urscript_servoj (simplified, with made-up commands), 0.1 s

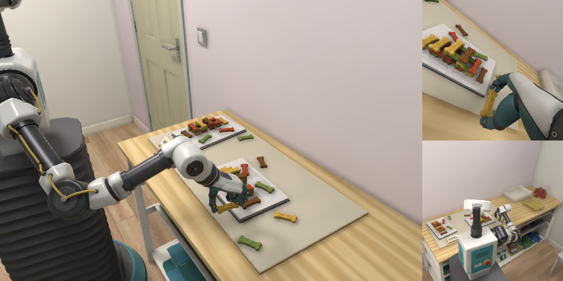R joints 24 47 89 48 -74 -2, 529 -494 94, 0 0 -100, 100 3 0, 65, tips 15 6 124, 24 85 126, 6 87 125, -10 43 56, -22 42 51. Torso joints 320. Base. Camera 245 -1152 734, 30 81 -51, 93 -37 -5
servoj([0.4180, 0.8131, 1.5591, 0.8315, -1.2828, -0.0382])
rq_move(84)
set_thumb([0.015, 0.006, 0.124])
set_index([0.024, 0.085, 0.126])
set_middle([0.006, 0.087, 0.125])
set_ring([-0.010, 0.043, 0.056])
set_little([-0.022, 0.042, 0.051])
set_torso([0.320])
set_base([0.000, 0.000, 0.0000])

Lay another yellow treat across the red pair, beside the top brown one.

servoj([0.4689, 0.8368, 1.5000, 0.9834, -1.3175, -0.2681])
rq_move(123)
set_thumb([0.017, 0.020, 0.124])
set_index([0.023, 0.074, 0.125])
set_middle([0.006, 0.085, 0.125])
set_little([-0.021, 0.042, 0.051])
set_base([0.000, 0.000, -0.0001])
